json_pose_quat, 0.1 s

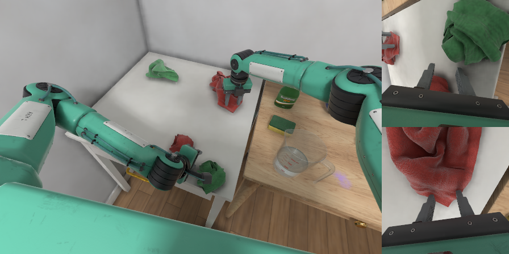R 747 -47 793, 0 0 -100, 27 -96 0, 44. L 428 64 796, 62 -26 -74, -69 28 -67, 44. Base. Head 12 52. Camera 129 16 1373, 60 13 -79, 21 -98 0
{"right": {"position": [0.747, -0.047, 0.793], "rotation": [0.001, -0.991, -0.135, -0.001], "gripper": 0.044}, "left": {"position": [0.428, 0.064, 0.796], "rotation": [0.200, -0.521, 0.774, -0.300], "gripper": 0.044}, "base": [0.000, 0.000, 0.000], "head": [0.210, 0.908]}

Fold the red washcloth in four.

{"left": {"position": [0.429, 0.068, 0.812], "rotation": [0.201, -0.521, 0.774, -0.300], "gripper": 0.084}}
